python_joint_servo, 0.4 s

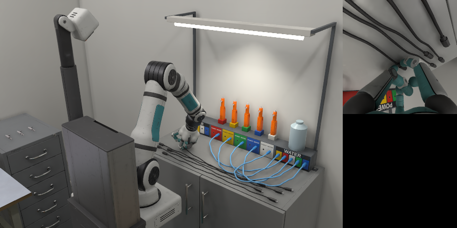R joints -17 23 114 38 37 -91, 541 244 15, 9 41 -91, 18 89 42, 39, tips 0 28 100, 12 -3 146, 16 22 108, -16 22 108, -13 -3 146. Torso joints 529. Base. Camera -586 -856 875, 63 67 -39, 72 -70 -3
arm.servo_j([-0.295, 0.394, 1.983, 0.658, 0.653, -1.588])
arm.gripper.move(0.039)
arm.move_thumb(0.000, 0.028, 0.100)
arm.move_index(0.012, -0.003, 0.146)
arm.move_middle(0.016, 0.022, 0.108)
arm.move_ring(-0.016, 0.022, 0.108)
arm.move_little(-0.013, -0.003, 0.146)
torso.move(0.529)
base.move(0.000, 0.000, 0.000)

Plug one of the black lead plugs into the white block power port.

arm.servo_j([-0.295, 0.398, 1.984, 0.660, 0.652, -1.590])
arm.move_index(-0.010, 0.002, 0.131)
arm.move_middle(0.016, 0.022, 0.109)
arm.move_little(0.008, 0.001, 0.131)
